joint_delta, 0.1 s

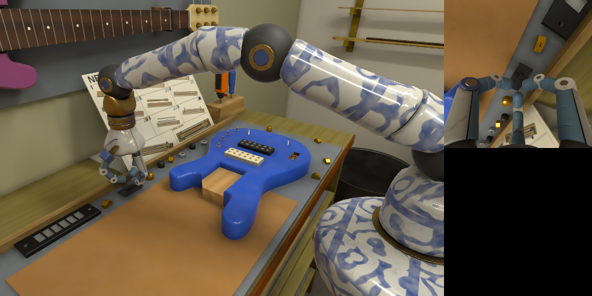R joints -15 62 0 49 0 70 18, 667 163 44, -1 0 -100, 100 -4 -1, 18, tips 0 -17 133, 14 8 132, -15 9 133. Torso joints 591. Base. Camera 139 558 459, 49 -75 -45, -83 -56 3

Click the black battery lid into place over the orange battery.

R500503500496500501500501t500500500i500500500m500500500
